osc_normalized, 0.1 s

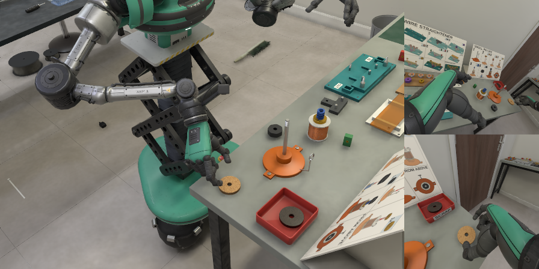R 531 -318 50, 47 25 -84, 46 -89 0, 40, tips 15 9 115, 15 84 116, 6 44 75, -10 40 66, -22 39 60. L 465 203 245, 6 -87 -49, -100 -5 -4, 96, tips 15 12 123, 21 -106 124, 4 -106 125, -13 -107 122, -28 -104 102. Camera 995 -793 779, -55 49 -67, 71 70 -7

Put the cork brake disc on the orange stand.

[0.000, 0.000, 0.000, 0.000, 0.000, 0.000, 0.11, 0.000, 0.000, 0.000, 0.000, 0.000, 0.000, 0.000, 0.000, 0.000, 0.000, 0.000, 0.000, 0.000, 0.000, 0.000, 0.000, 0.000, 0.000, 0.000, 0.000, 0.000, -1.00, 0.000, 0.000, 0.000, 0.000, 0.000, 0.000, 0.000, 0.000, 0.000, 0.000, 0.000, 0.000, 0.000, 0.000, 0.000]
